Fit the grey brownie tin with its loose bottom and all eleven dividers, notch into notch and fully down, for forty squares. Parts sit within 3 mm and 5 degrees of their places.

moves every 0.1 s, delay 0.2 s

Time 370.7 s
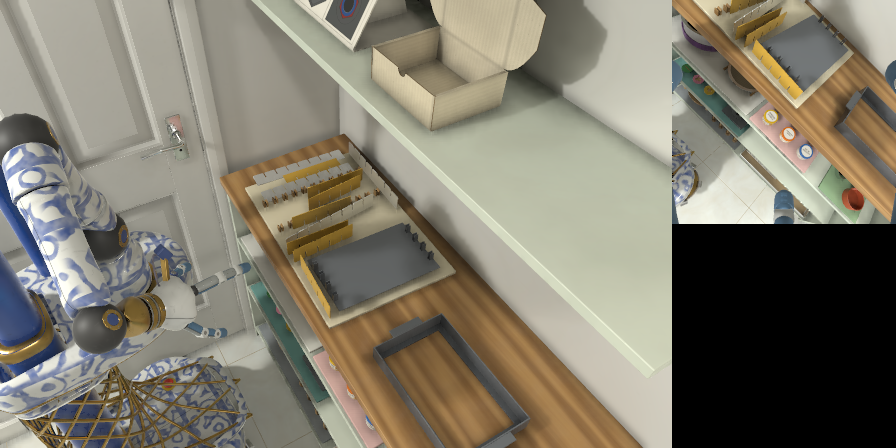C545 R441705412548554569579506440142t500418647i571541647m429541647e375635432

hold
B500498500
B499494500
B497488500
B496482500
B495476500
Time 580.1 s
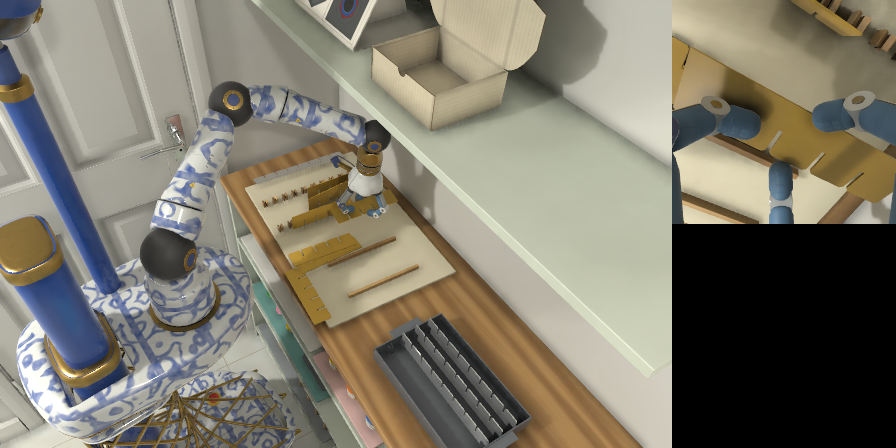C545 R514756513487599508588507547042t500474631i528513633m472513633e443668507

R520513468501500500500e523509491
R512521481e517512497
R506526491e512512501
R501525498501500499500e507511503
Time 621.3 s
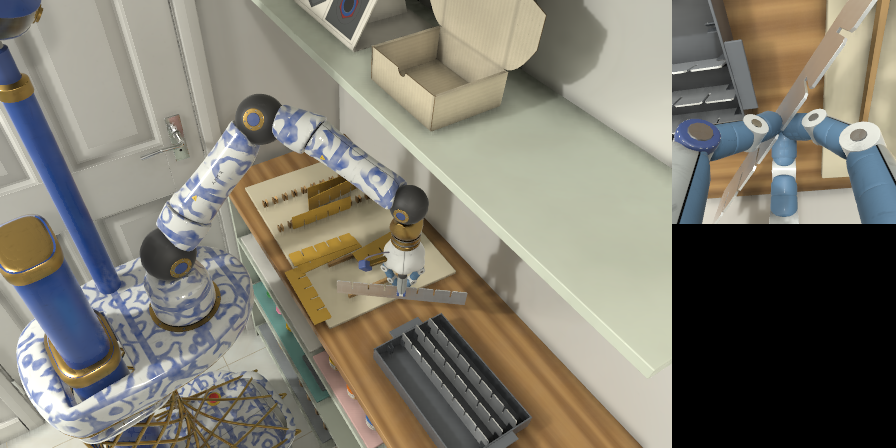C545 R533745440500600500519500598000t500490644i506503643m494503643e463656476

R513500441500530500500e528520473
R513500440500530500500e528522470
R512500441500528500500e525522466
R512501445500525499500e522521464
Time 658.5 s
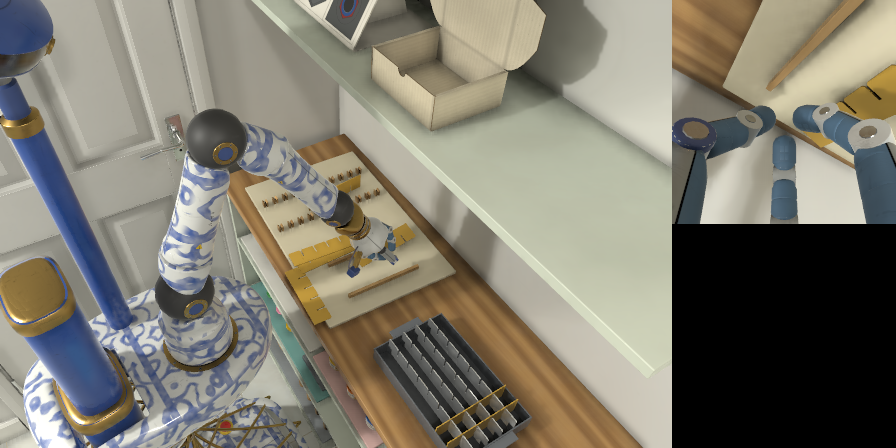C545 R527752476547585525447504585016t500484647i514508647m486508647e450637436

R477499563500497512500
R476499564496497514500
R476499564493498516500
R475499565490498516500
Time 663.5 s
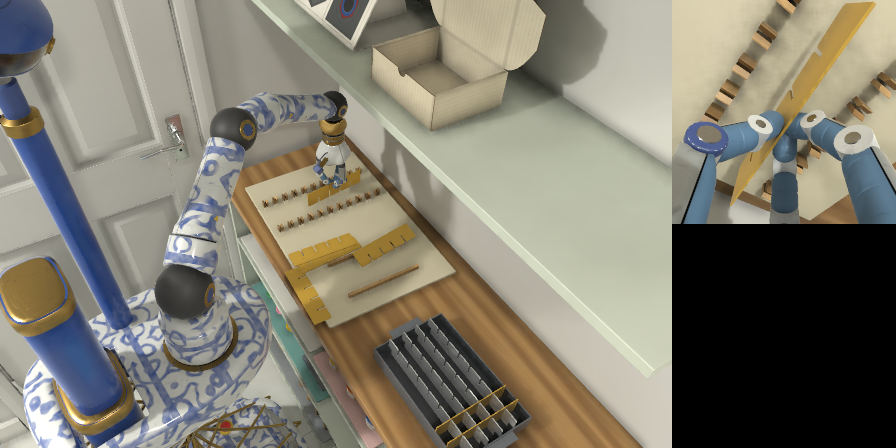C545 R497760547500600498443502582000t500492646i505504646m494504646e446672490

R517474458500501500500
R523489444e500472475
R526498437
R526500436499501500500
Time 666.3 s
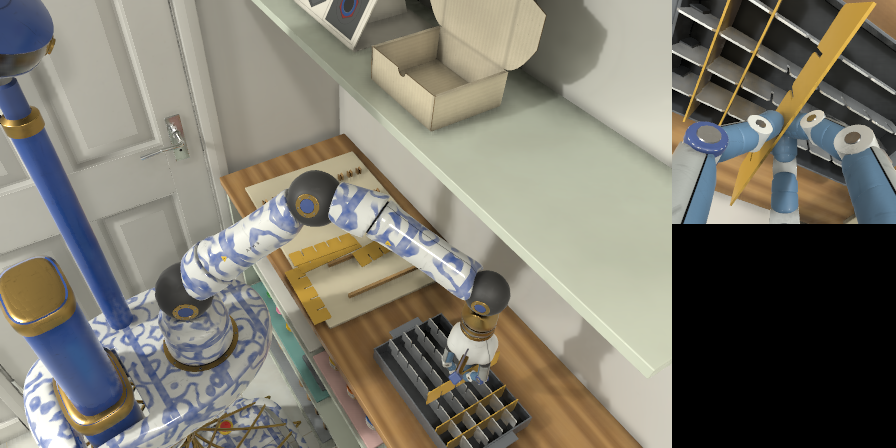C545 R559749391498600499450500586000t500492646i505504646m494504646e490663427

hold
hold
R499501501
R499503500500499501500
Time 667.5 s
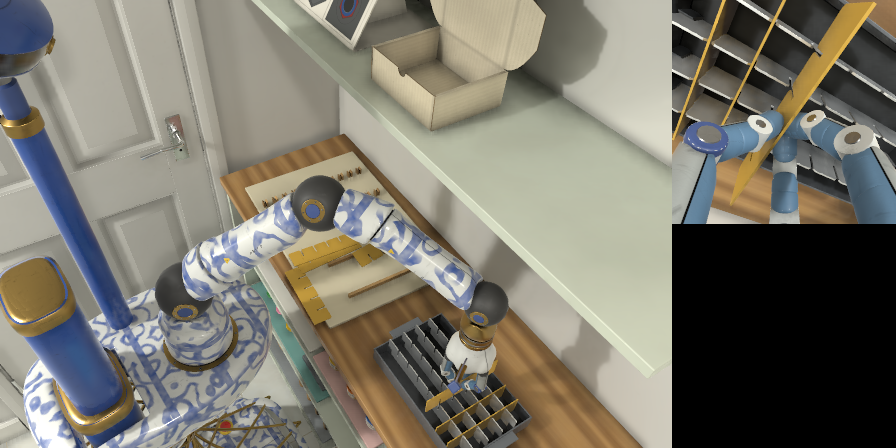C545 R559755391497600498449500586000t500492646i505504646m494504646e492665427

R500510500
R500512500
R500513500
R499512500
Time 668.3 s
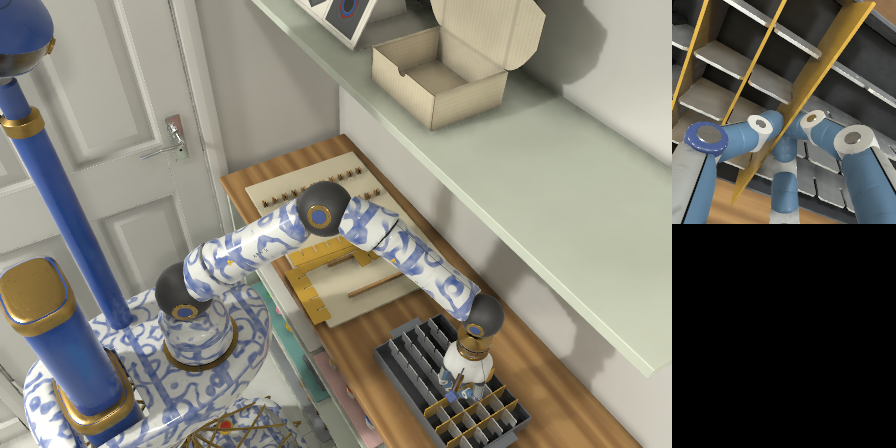C545 R559763391497600498449500586000t500492646i505504646m494504646e494668427

R500500500
hold
Rt500512493i486491490m514491490
R499499500t500504498i495497497m505497497
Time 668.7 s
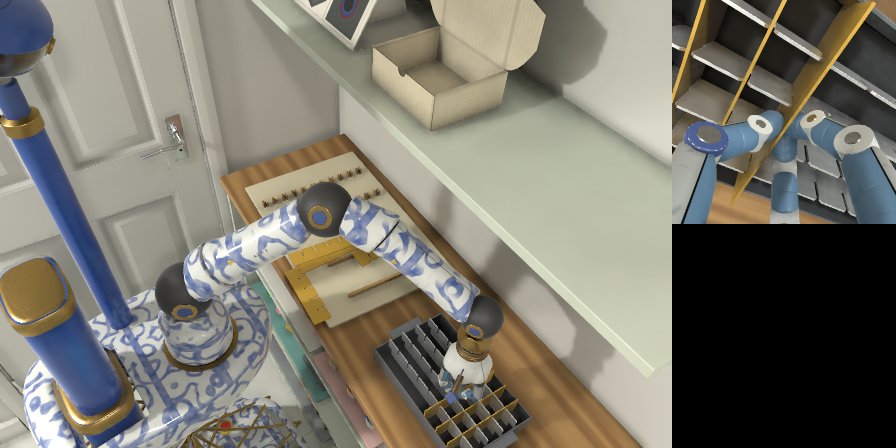C545 R559764391497600498449500586000t500492646i505504646m494504646e494668427

R499498501t500499500i501500500m499500500
R499497501t500499500i501501500m499501500
R500495501t500499500i501501500m499501500
R500493501t500499499i502501499m498501499
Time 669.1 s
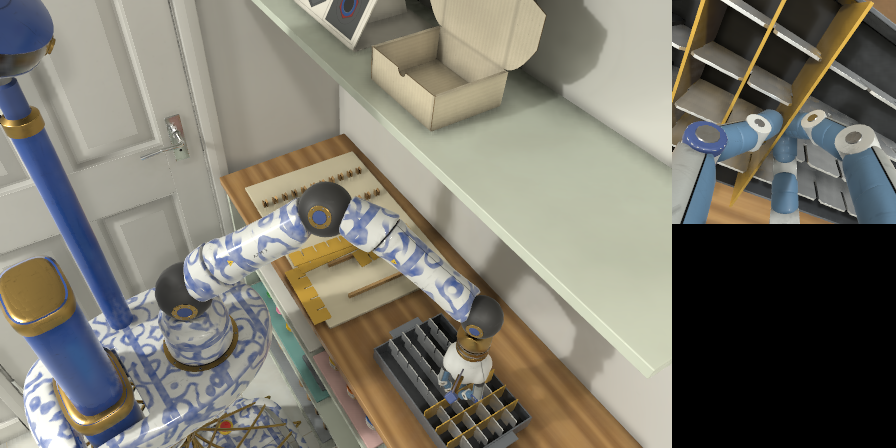C545 R558764391497600498449500586000t500491646i506505646m494504646e494668427

R500491500t500495499i505503499m495502499
R501491497t500494499i506502500m495502500
R503492495t500497500i505502501
R504495494500500501500m497501501
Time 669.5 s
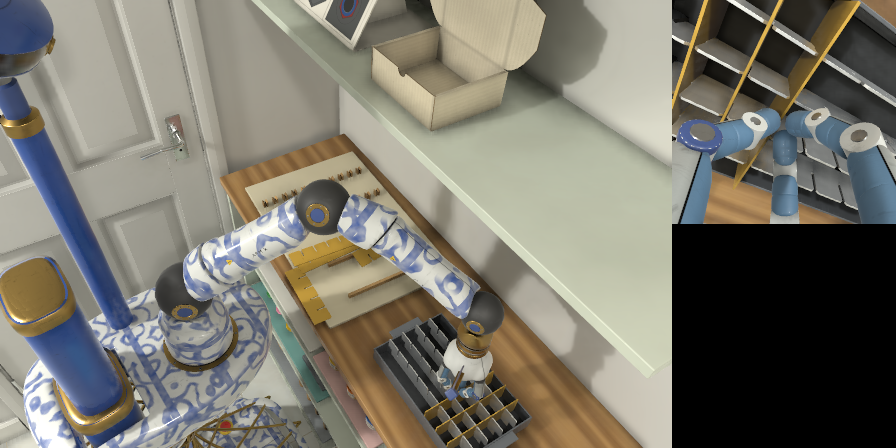C545 R558761391497600498449500586007t500487646i508506646m491506646e493667427

R503499494
R502505496
R501507498i501500500e503505502
R500506500
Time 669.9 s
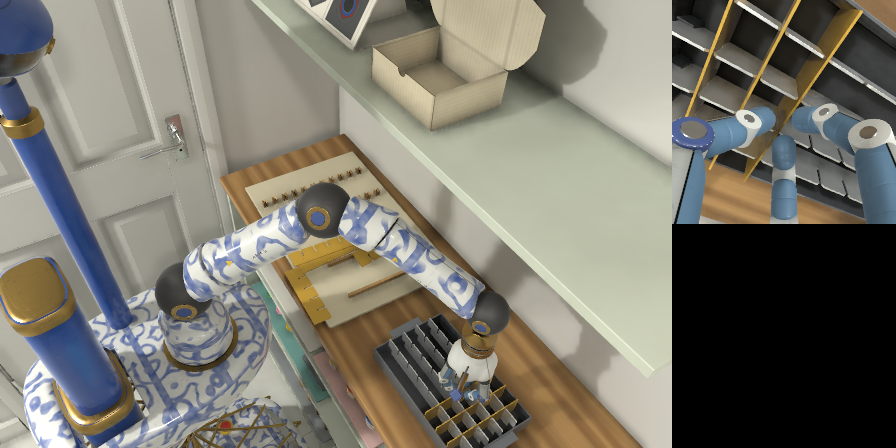C545 R560759389497600498449500586015t500484646i513508646m487508646e494668425

R500505501
R500503500
R500503499
Rm499501501
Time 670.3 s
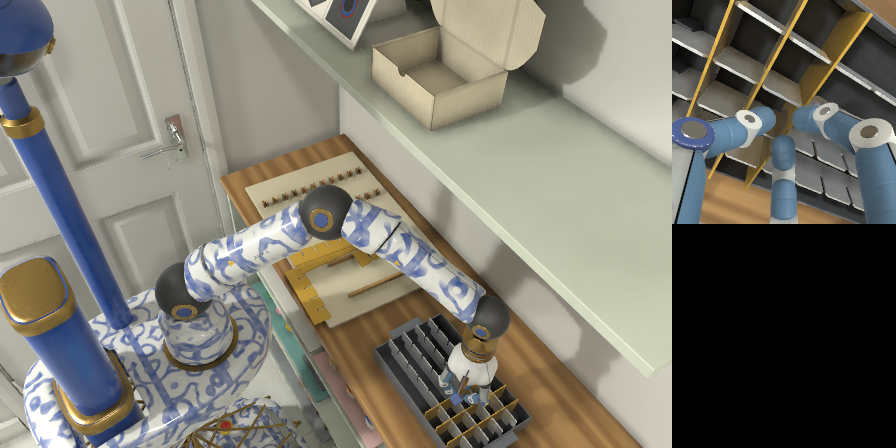C545 R560762389497600498449500586015t500484646i514508646m487507646e495669426

R500503500m499502501
hold
Ri500501501
R500502500t500496501i503503501m495504502
R499496500t500491501i509506501m489508502
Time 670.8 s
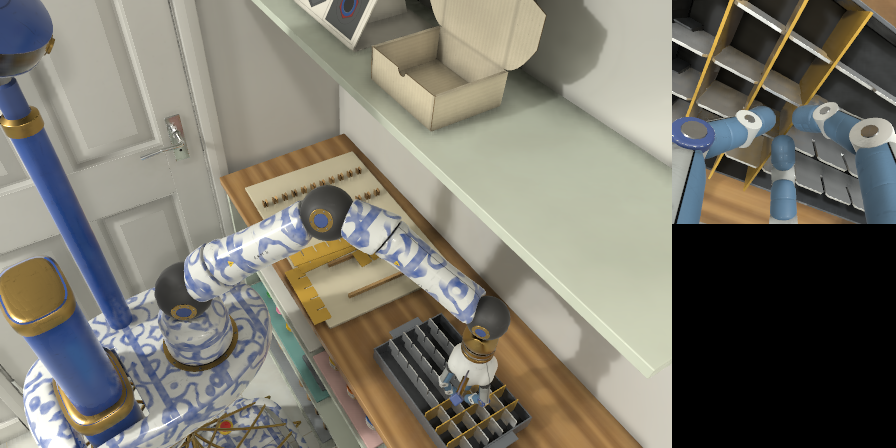C545 R560762389497600498449500586015t500484646i514508646m487507646e495669426

R499488502500501499500t500486500i516509500m483511501
R496483508500505497500i512507500
R493483516500511495500i506503500m495503500
R490488523501517492500i501500500m500499500
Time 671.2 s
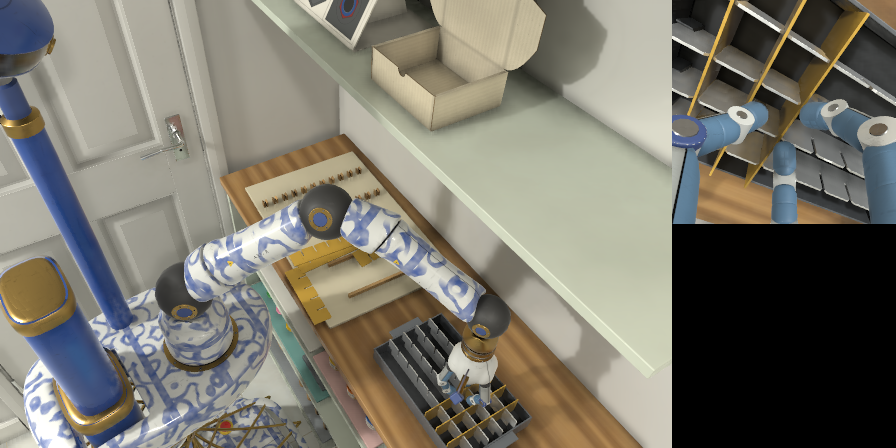C545 R560760389497600498450500586033t500476647i521513647m478513647e494668426

R488493528503521489500i499499500m502498500
R487496530504524486500
R487498531505526485500e468475520
R486499530507526485500e468477517
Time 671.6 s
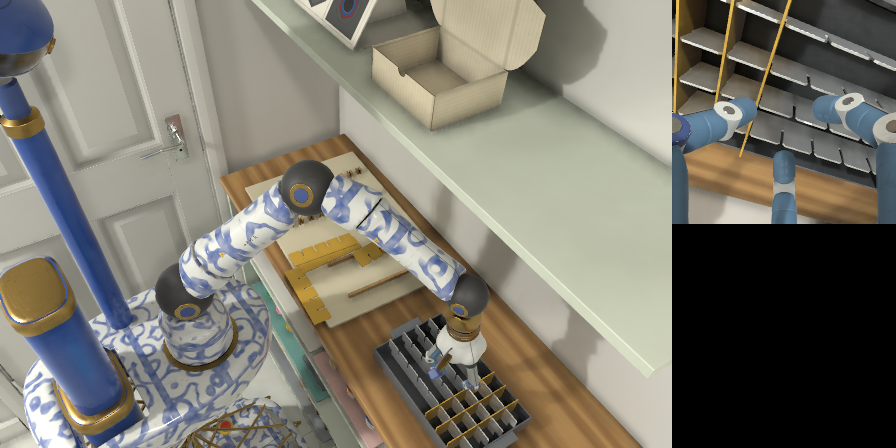C545 R557755398509600499470503595046t500470646i527515647m473516647e485658432

R487500529508525485500
R487500528509525485500
R487500528511525486500
R487500528513525487500
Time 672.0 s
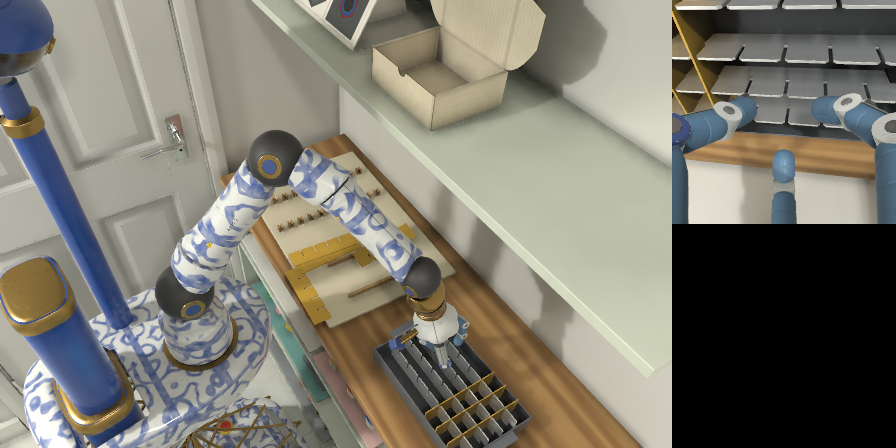C545 R552754410531595501506497600045t500470646i526515647m473515647e472648439

R488500527514524489500
R487500527515524493500
R488500528517524496500
R489500529519524498500
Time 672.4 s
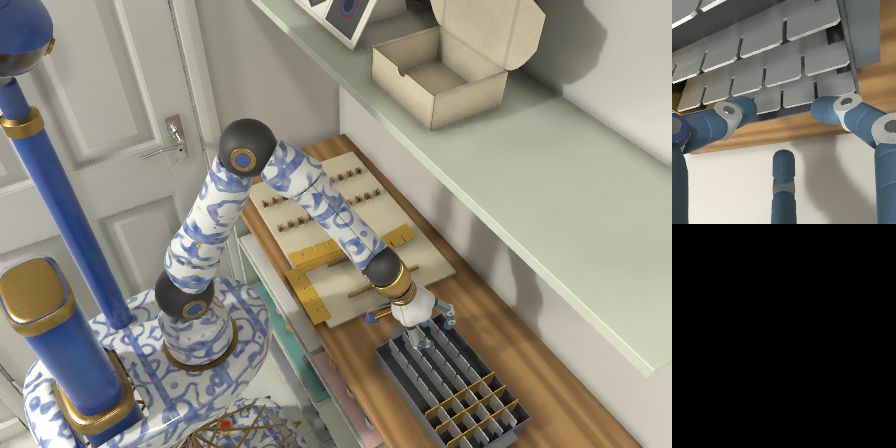C545 R548754422549587502538476589045t500470646i526515647m473515647e462641436

R489500528520524501500
R489500528520523503500
R489501529520523503500
R489501528520523504500e493499507
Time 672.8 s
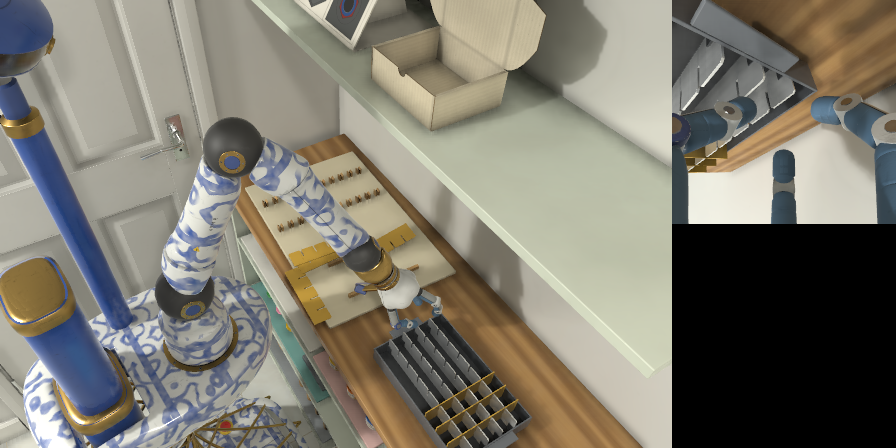C545 R543754434553584506565455562045t500470646i526515647m473515647e457639433

R489500528520523504500
R490499529519523506500
R491499528519523508500
R492499528519522512500
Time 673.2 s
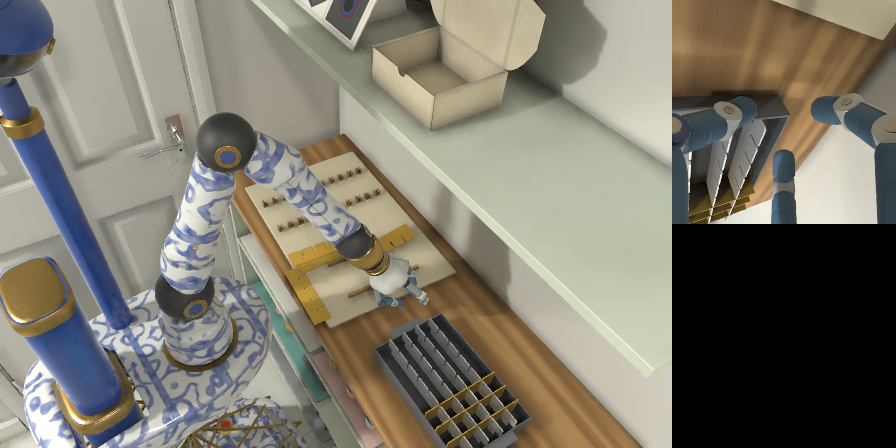C545 R538754446552585512582447523045t500470646i526515647m473515647e454638436

R492500527518521515500
R492500525516520517500
R492499524515519519500
R492499524514518521500
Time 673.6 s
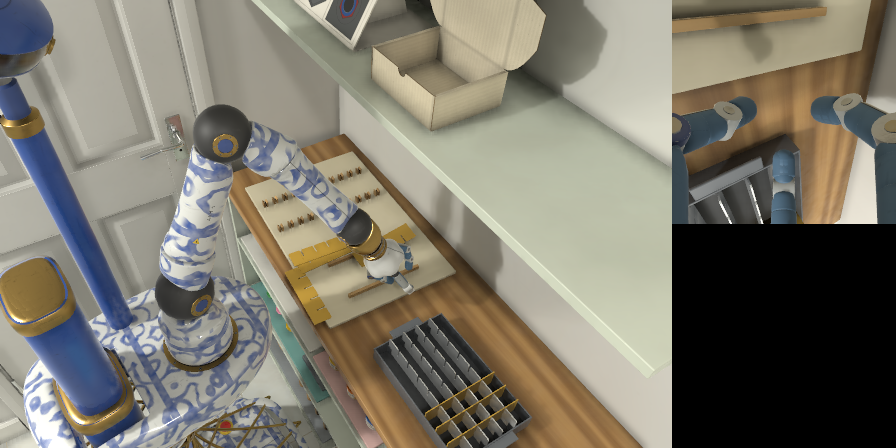C545 R534754458543588519590460483045t500470646i526515647m473515647e452639444

R493500524513518522500
R493500524512518523500
R493500525511517524500
R492500525509517525500
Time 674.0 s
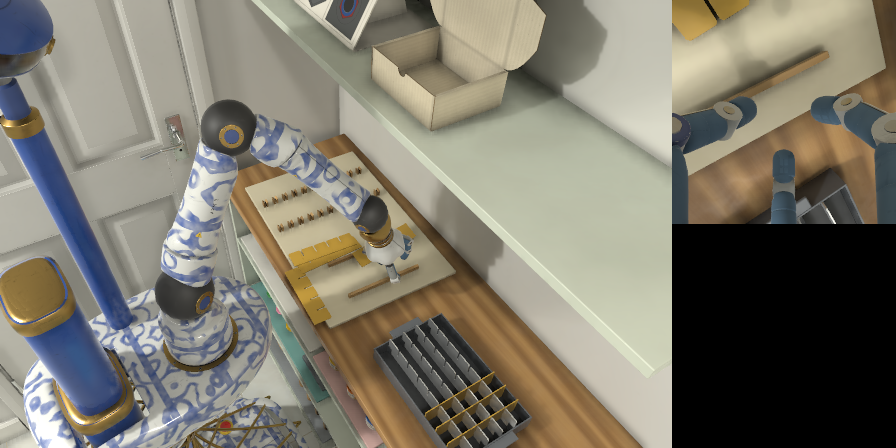C545 R530754468523594527588492454045t500470646i526515647m473515647e454643452

R493501525508517525500
R492503525506516524500e519519516
R493506522505515522500e519520515
R495511517504513519500
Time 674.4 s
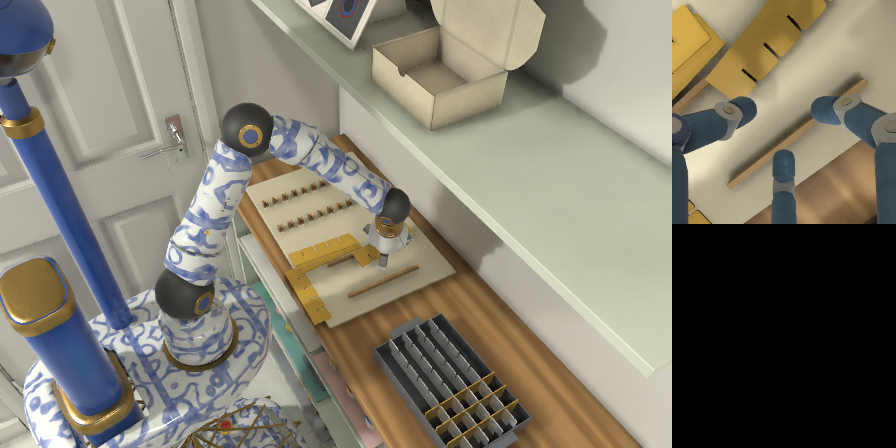C545 R526754478498593536570527434045t500470646i526515647m473515647e461649458

R497515510503511515500
R499515504502507510500
R499512501501505506500
R500507500
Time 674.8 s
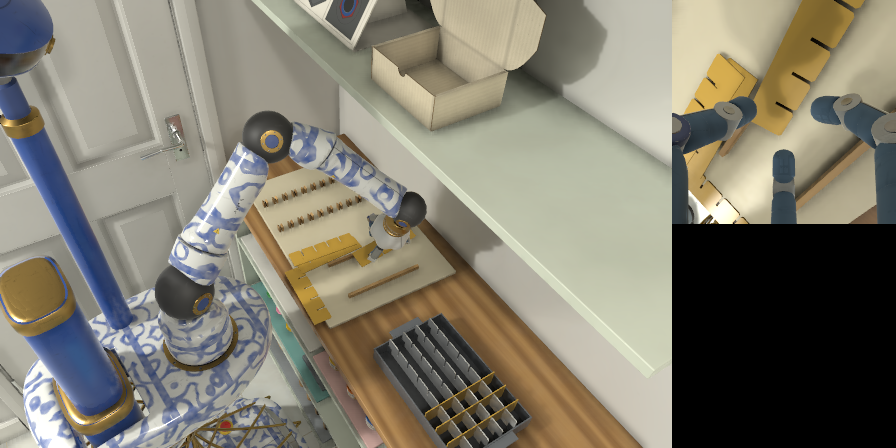C545 R524758486480588543546547425045t500470646i526515647m473515647e468657463

R500503500500501501500
hold
hold
R498504500
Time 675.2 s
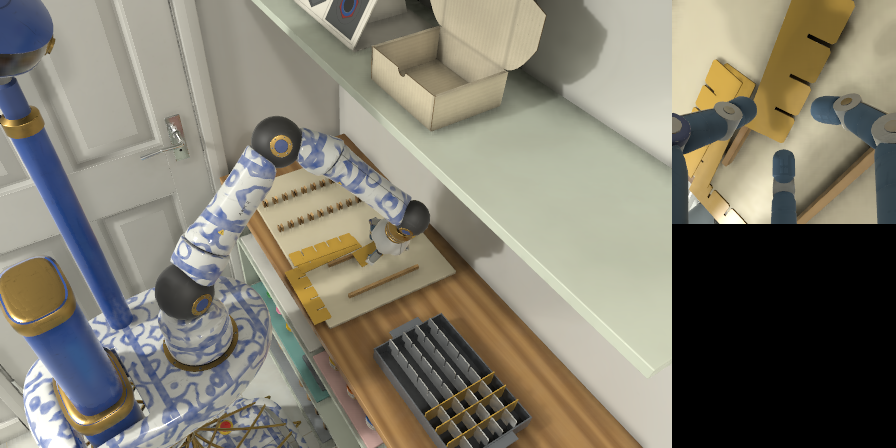C545 R524762486477587544540550423045t500470646i526515647m473515647e471660464

R496508500500499500500
R496511500
R497511500
R497512501
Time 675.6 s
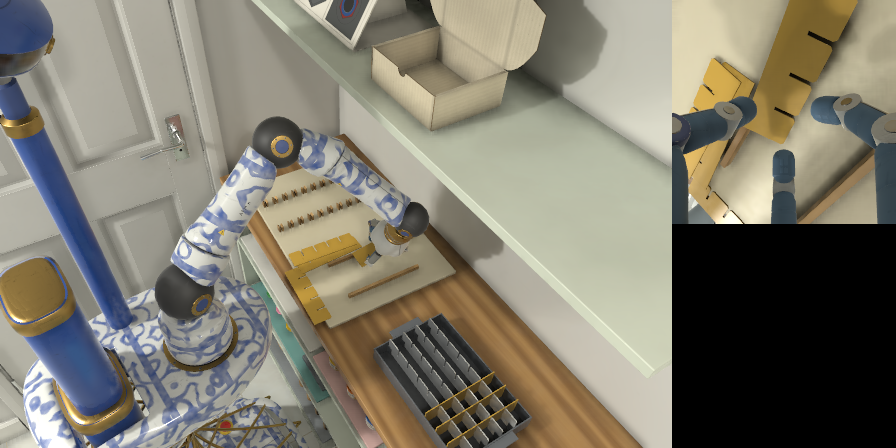C545 R523763486477587544540550423045t500470646i526515647m473515647e472661464

R498512501
R499511501
R500509501
R500505501
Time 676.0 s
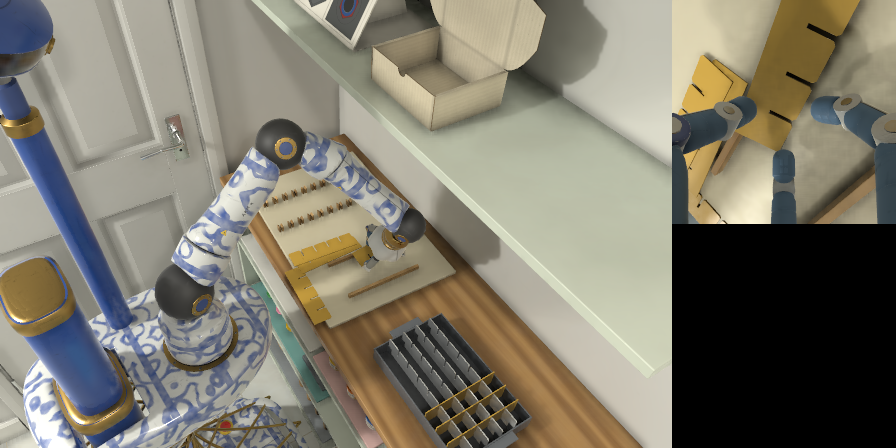C545 R522768486477587544540550423045t500470646i526515647m473515647e473663465

R499503501
R498503504m501501500
R497502506
R496502508
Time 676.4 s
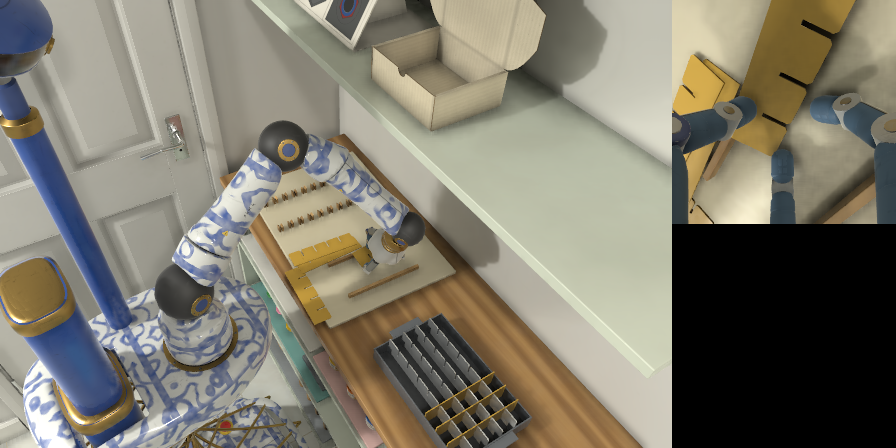C545 R522771486477587544540550423044t500470646i526514646m474514646e474664466

R496502508i500501501m500502501
R496502508
R495502509
R495503509
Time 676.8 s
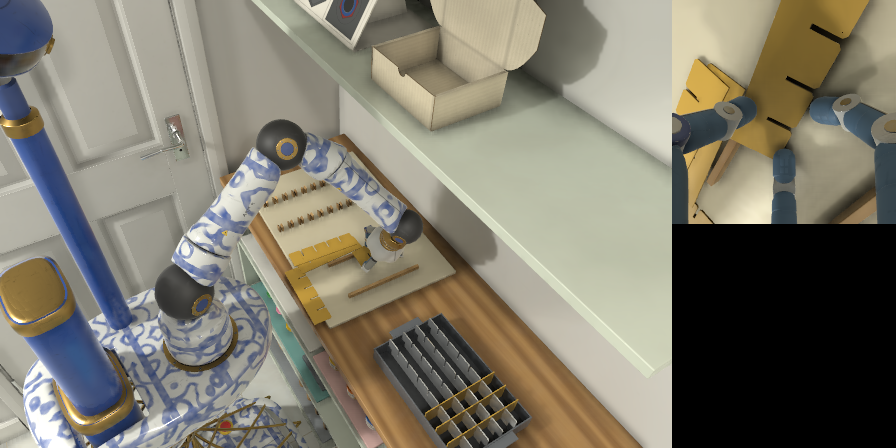C545 R521771488477587544540549423043t500470646i525515646m475515646e473664466

R496502508m498501501
R497501505i502501501m497501502
R499498503
R500493500i503501501m496500502
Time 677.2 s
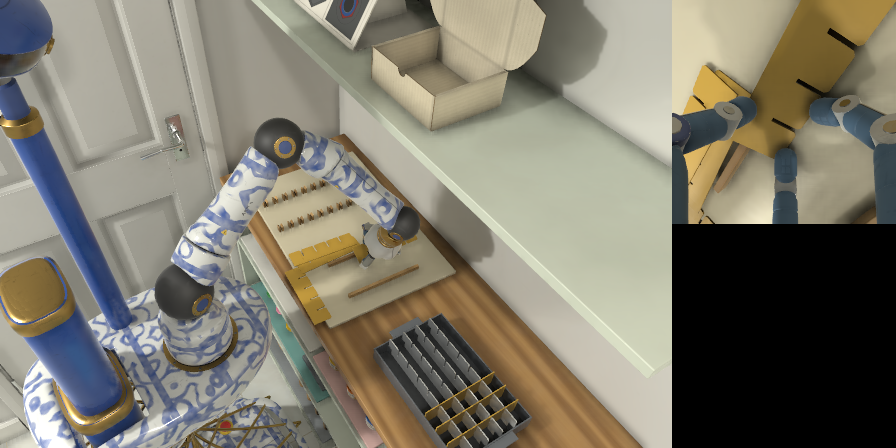C545 R520770491477587544540549423042t500470646i524515646m476515646e472663467

R500487499i502500500
R500482499i500499499m500499499
R500481500e493493498
R500488500
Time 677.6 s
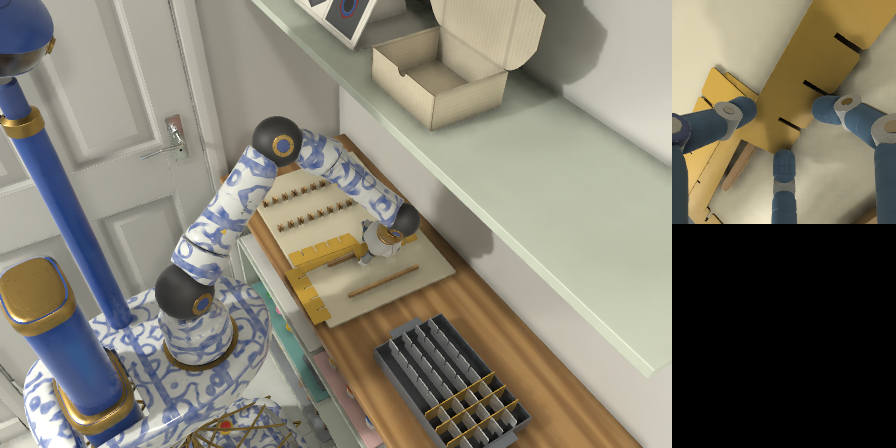C545 R519768491477587544540550423046t500470646i527516647m473516648e471662466

R500496500
hold
hold
R501499502498500499500
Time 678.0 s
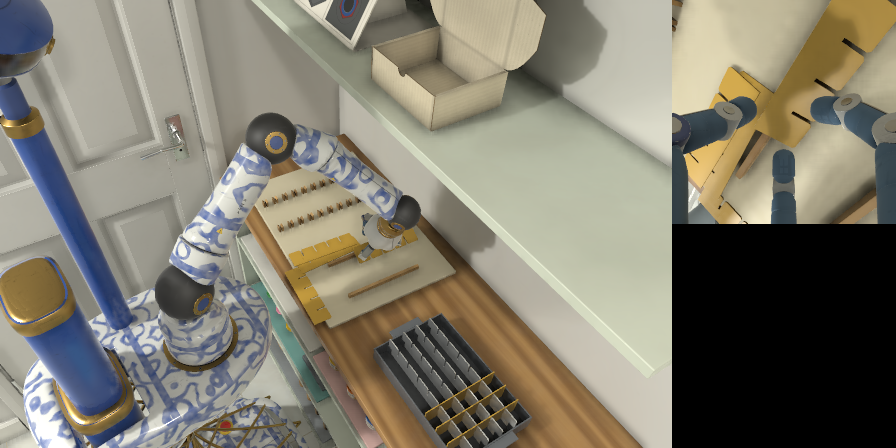C545 R519763491477587544540550423044t500470646i526515646m474515647e468660466

R502498504495500497500
R503498506491500495500
R504498508487500493500
R505498510483500491500
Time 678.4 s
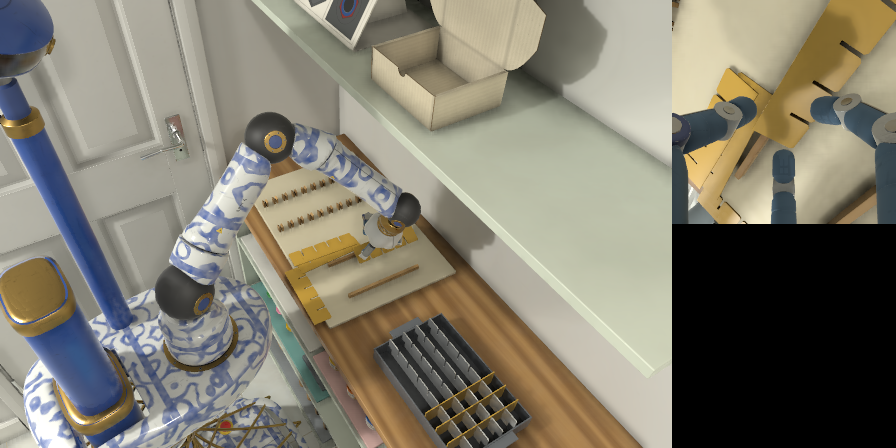C545 R520763491478588542541548422044t500470646i526515646m474515647e467659467

R506497512479500490500
R506497513476500488500
R507498514475500486500e468522537
R506498514475500486500
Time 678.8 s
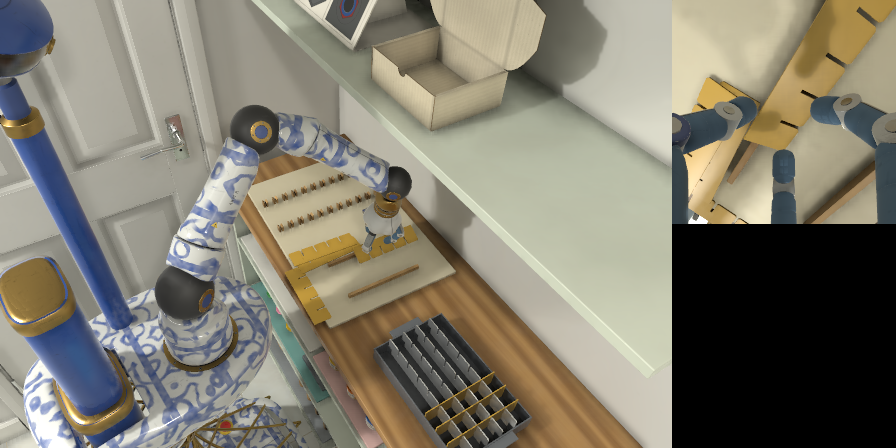C545 R522762494489597520545522414044t500470646i526515646m474515647e459660474

R506498513477500488500
R505499511481500490500
R505499508484500491500
R504499506488500493500
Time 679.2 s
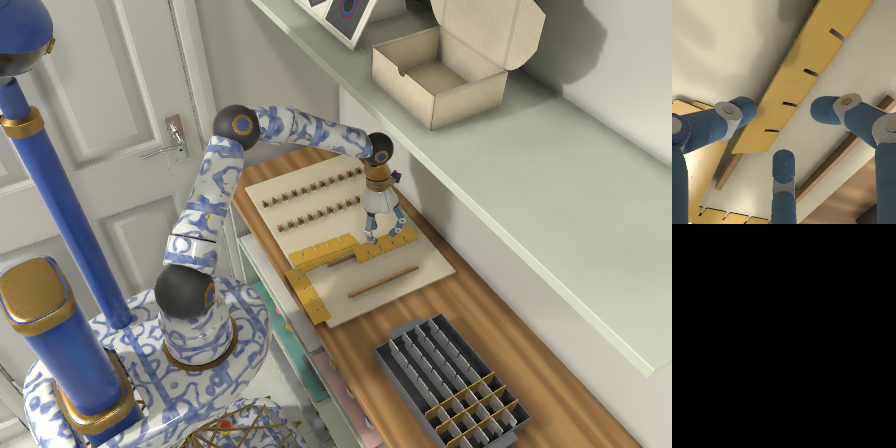C545 R526761499507599485546483413044t500470646i526515646m474515647e447671488

R502500505492500496500
R501500502496500498500
hold
hold
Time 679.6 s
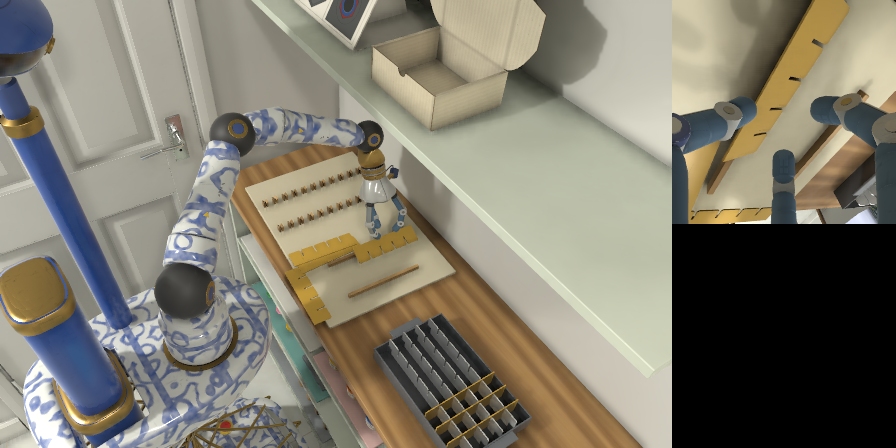C545 R528760501517593468543464417044t500470646i526515646m474515647e444679494

R502507498
R503513497
R502516497500501500500
R501514498
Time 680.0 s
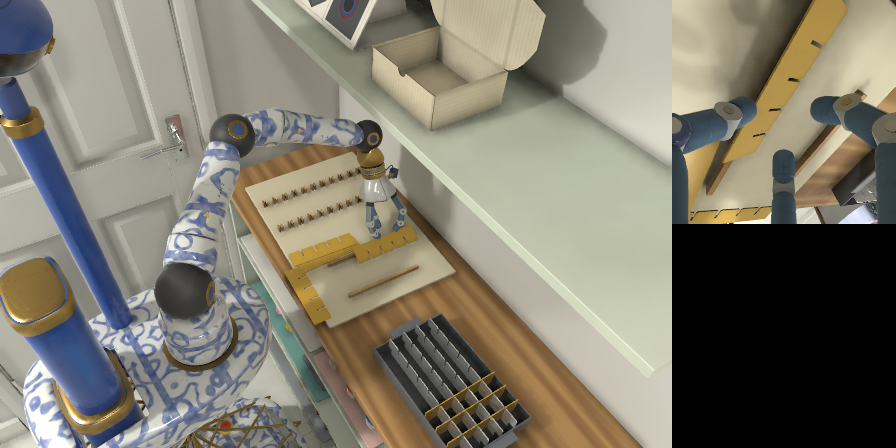C545 R528761501517593467543462418044t500470646i526515646m474515647e444680495

R501512499
R501509498
R502505496
R502501495t500501500i499500500m501500500
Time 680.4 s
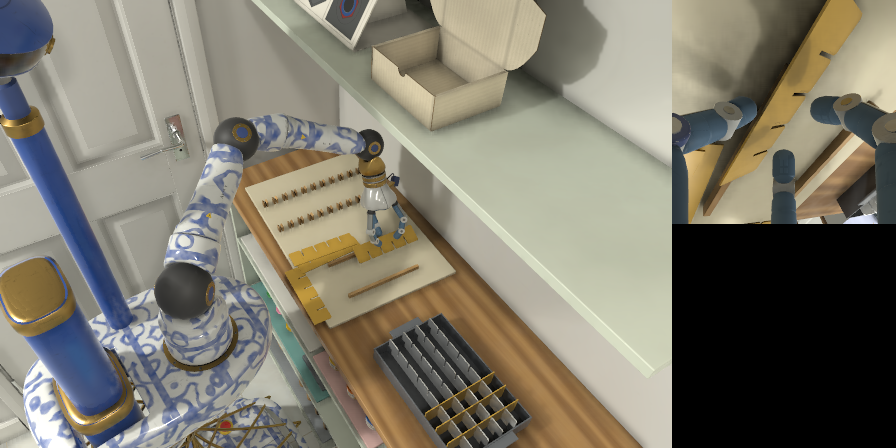C545 R529767501517593466542462418044t500470646i526515646m474515647e445683496

R503498495501500500500t500504499i495498498m505497498
R503497496502500501500t500501500i499499500m502499500
R502496496504500502500t500502500i498499500m503498500
R502496496506500503500t500506499i493496498m508496498
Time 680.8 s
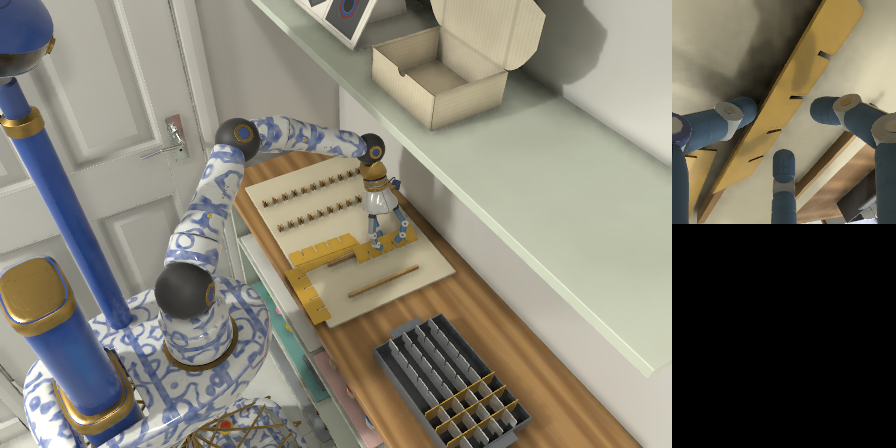C545 R530768499517593467542463417042t500471646i525514646m475514646e446683495

R502496495507500504500t500512496i486492494m514492494
R503497495508500504500t500512496i485492494m514492494
R503497495509500504500t500512496i487492494m513492494
R503496495509500505500t500506499i493496498m507496498
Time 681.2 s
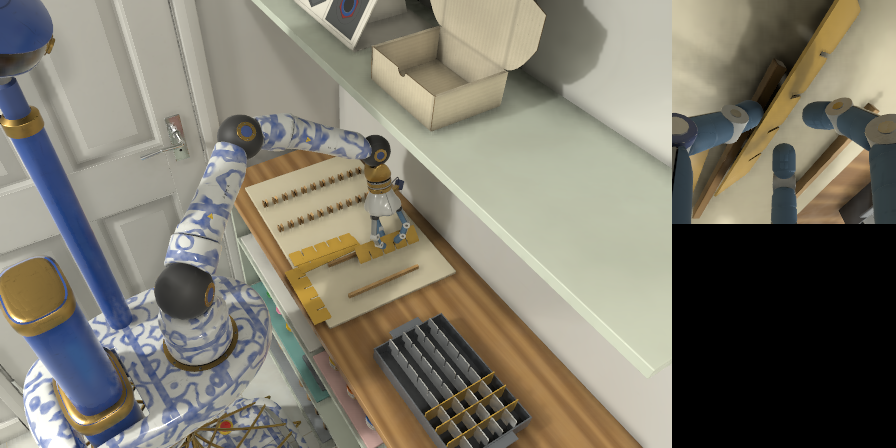C545 R531767497513596474544471415026t500477645i518510644m483510644e449679492

R502496496509500505500t500493504i509505506m491505506
R502496497508500504500i508505507m492505507
R502496497508500504500t500498502i503502503m498501503
R501497497507500504500t500508497i492495496m509495496
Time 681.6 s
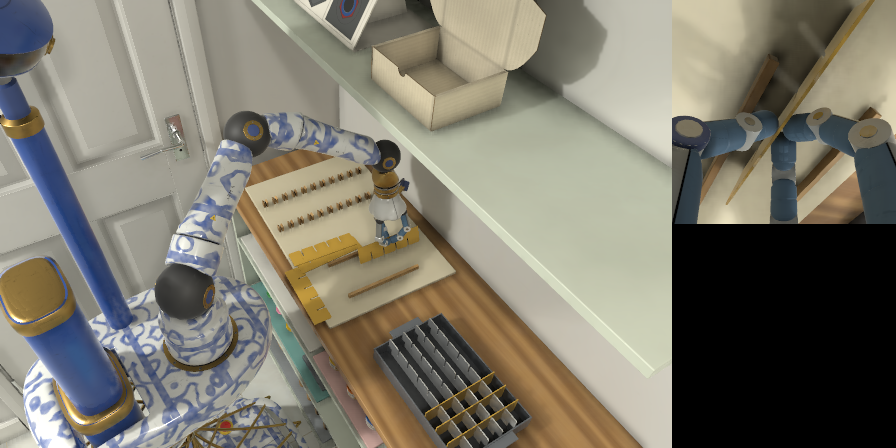C545 R531766496507599486545485412007t500485643i509505641m492505641e453673487

R501498497507500503500t500503501i499499501m501500501
R501499498506500503500t500501502
R501499498t500496502i505503503
Rt500505498i494497498m506496497
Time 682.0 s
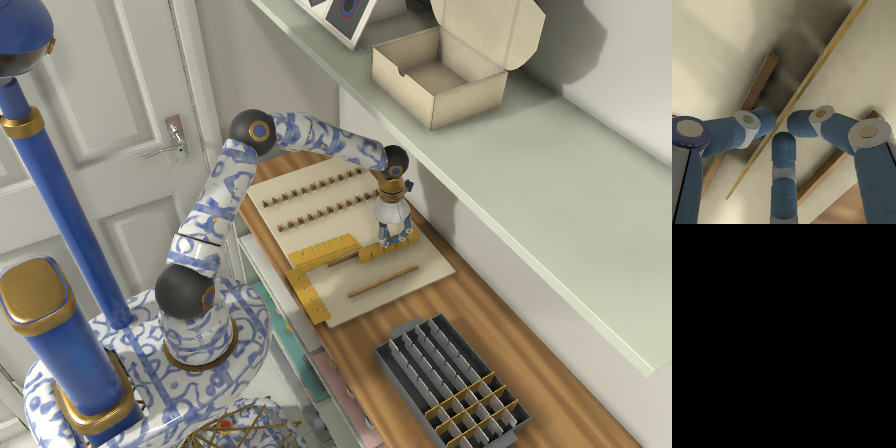C545 R532765495502600497546496411008t500485644i510505643m492505643e457669483

Rt500502500i500500501m499500500
Rt500504499i496498498m504497498
Rt500499501i501501502m498501502
Rt500503501i498499501m501499502
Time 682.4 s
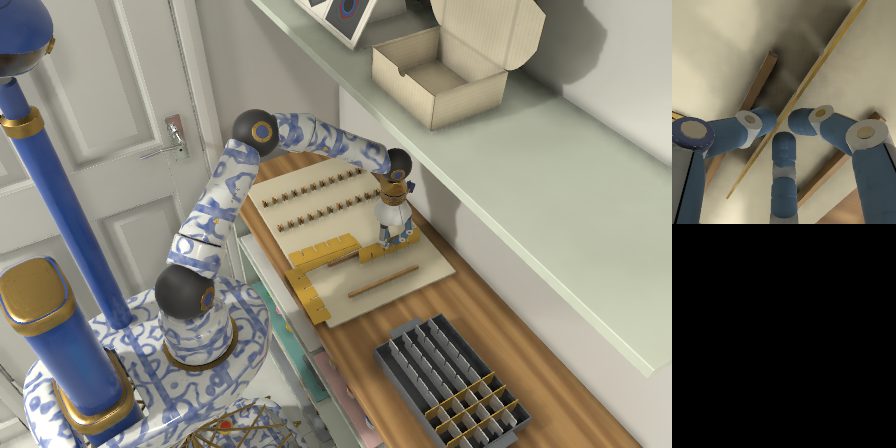C545 R532765495500600500546500411008t500486645i510506645m491505645e458668482

Rm502499502
Rt500504500i496498500m504498500
Rt500505500i496498500m505497500
Rt500501500i496497500m501499500
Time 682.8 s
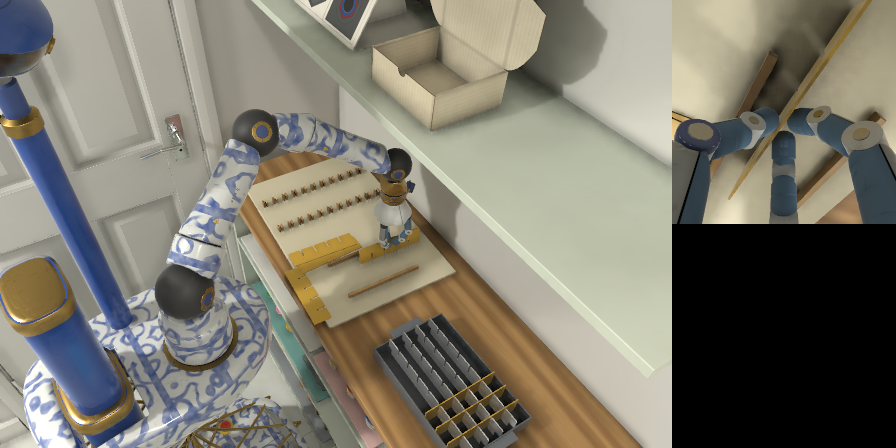C545 R532765495500600500546500411008t500487646i510506646m490506647e458668482

Ri496497500
Rt500507496i492495495m509494494
Rt500514492i486491489m516490489
Rt500518490i482489485m521488485
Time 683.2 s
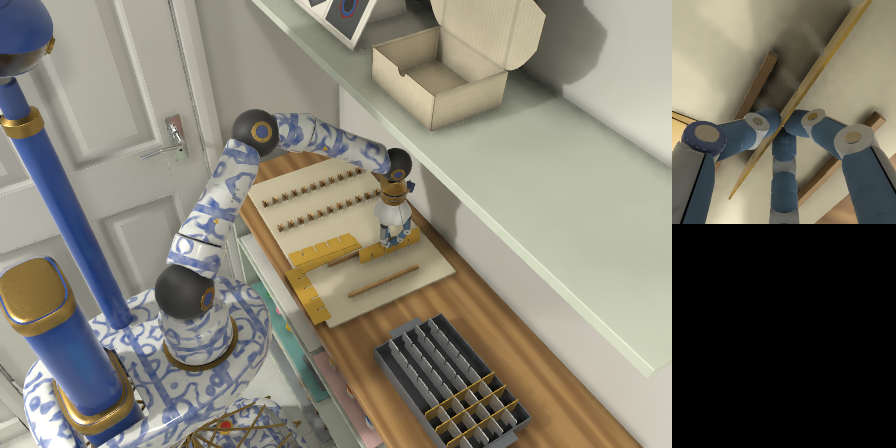C545 R532764495500600500546499411003t500488648i507504648m492505648e458668482

Ri482489486
Rt500516491
hold
hold
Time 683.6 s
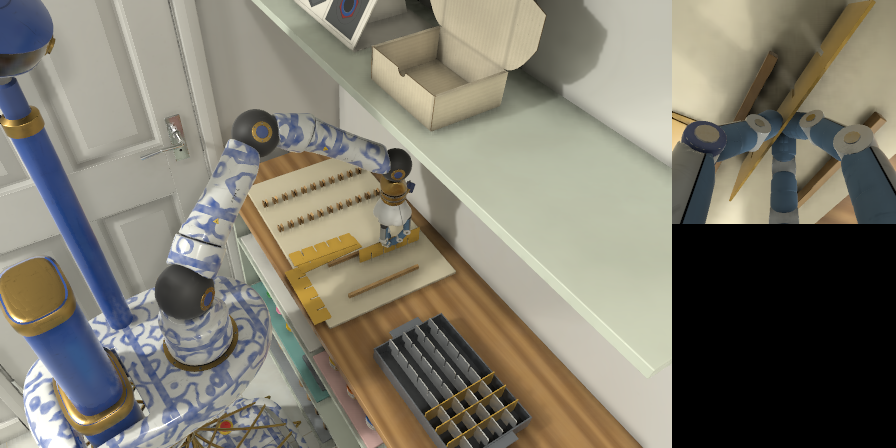C545 R532765495500600499546499411000t500491646i505503646m494503646e458668482

R500493500e498499501
R500486500e496496499
R500477500e495492496
R501470499e495489493
R502463493e495485490
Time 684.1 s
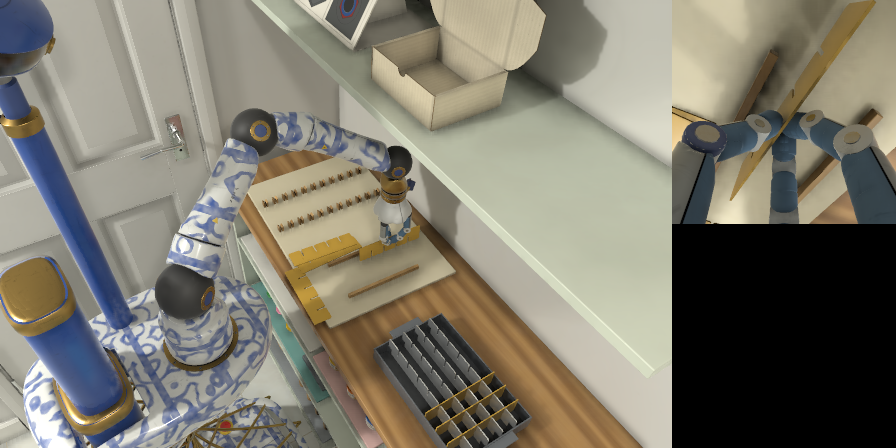C545 R532762495500600500546500411000t500491646i505503646m494503646e458668482

R504461483500499500500e497483486
R508472464e503483482
R513486447e509486480
R515496438e514489480
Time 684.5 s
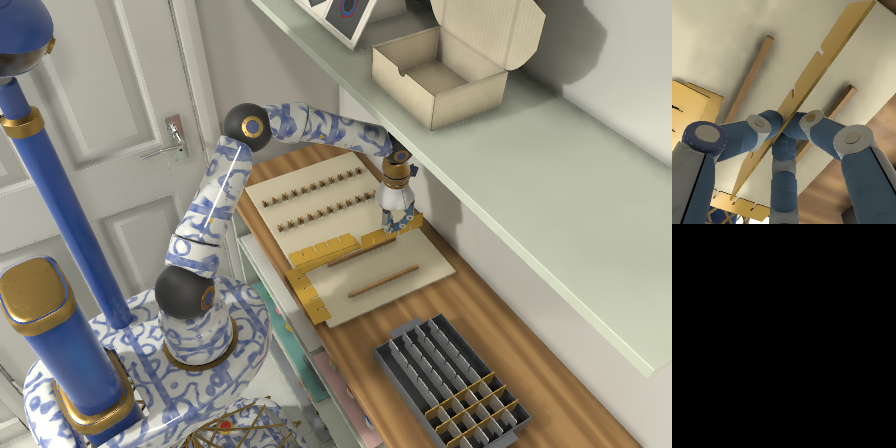C545 R533748492500600500546500411000t500491646i505503646m494503646e455662478

R516499437500499500500e517492480
R516500437
R515500437500499500500
R515500437499499500500
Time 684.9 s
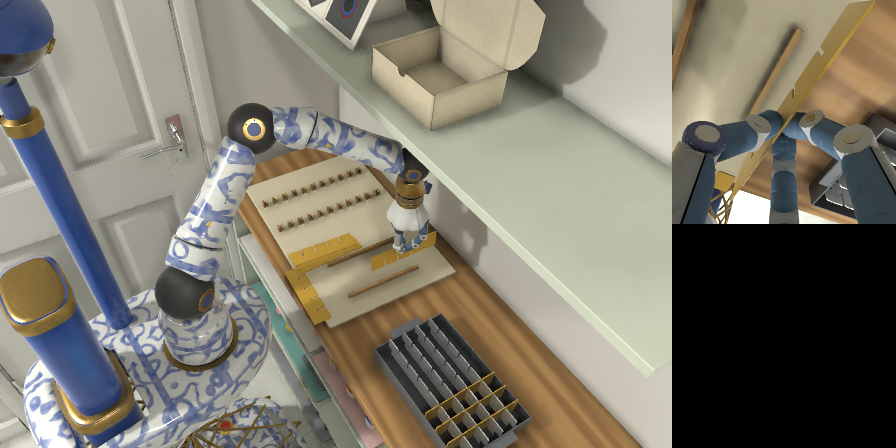C545 R538744468500600501547500412000t500491646i505503646m494503646e460657469

R515499437499499500500
R516500437499499500500
R516500437500499500500e524505476
R515500438500499499500e524507476
